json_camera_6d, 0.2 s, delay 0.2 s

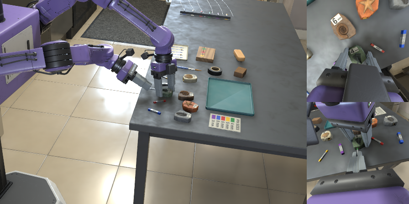R -23 -64 1593, 81 56 13, -21 50 -84, 3. L 46 -43 1576, 6 92 38, -73 30 -62, 56. Camera 1641, 8 -85 -52
{"right": {"position": [-0.023, -0.064, 1.593], "rotation": [0.542, -0.660, -0.520, -0.206, 0.496, -0.844], "gripper": 0.003}, "left": {"position": [0.046, -0.043, 1.576], "rotation": [0.686, 0.237, -0.688, -0.725, 0.302, -0.619], "gripper": 0.056}}

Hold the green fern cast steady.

{"right": {"position": [-0.017, -0.063, 1.592], "rotation": [0.539, -0.662, -0.521, -0.206, 0.496, -0.844], "gripper": 0.000}, "left": {"position": [0.046, -0.043, 1.576], "rotation": [0.686, 0.237, -0.688, -0.725, 0.302, -0.619], "gripper": 0.046}}
